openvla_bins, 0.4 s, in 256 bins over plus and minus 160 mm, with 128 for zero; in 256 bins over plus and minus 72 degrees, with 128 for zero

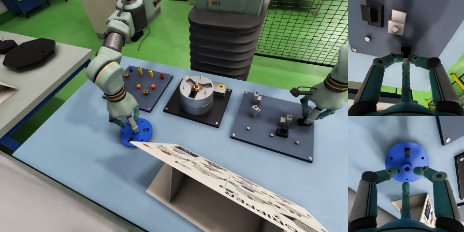R -156 29 664, 10 60 79, 99 -13 -2, 39, tips 0 -28 147, 24 14 147, -24 14 147. L 468 4 630, 10 60 79, -34 -73 59, 10, tips 0 13 146, 11 -7 146, -10 -6 145. Base. Camera 590, -10 -60 -79

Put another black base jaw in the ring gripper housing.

128 128 128 128 128 128 72 128 128 128 128 128 128 128 128 128 125 119 117 128 128 128 0 128 131 129 132 127 131 124 126 131 128 128 128
